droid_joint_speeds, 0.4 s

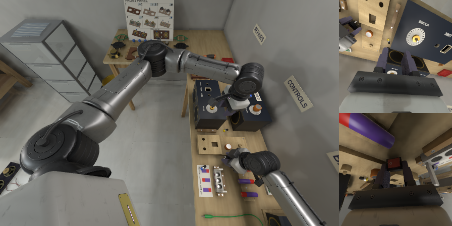R joints 70 23 -92 93 83 -65 144, 491 -1 36, -8 33 -94, -97 -24 0, 32. L joints 87 36 -86 95 88 -93 -146, 556 163 208, 0 0 -100, 42 91 0, 35. Torso joints 320. Base. Camera 196 57 653, 27 43 -86, 84 -54 0

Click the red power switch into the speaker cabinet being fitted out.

[0.05, -0.07, -0.04, -0.23, 0.37, -0.32, -1.39, 1.00, 0.00, 0.00, 0.00, 0.00, 0.00, 0.00, 0.00, 0.63, -0.001, 0.000, 0.000, 0.000]
